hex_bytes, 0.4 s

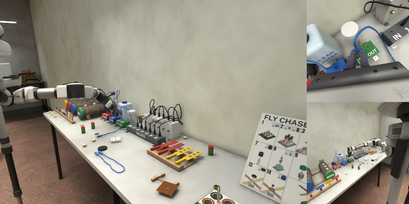R -276 396 1461, 68 71 18, 26 -1 -97, 13. Base. Camera 504, -1 22 98, 100 4 0

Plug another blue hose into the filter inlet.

8037C4887800800800FFF800800800
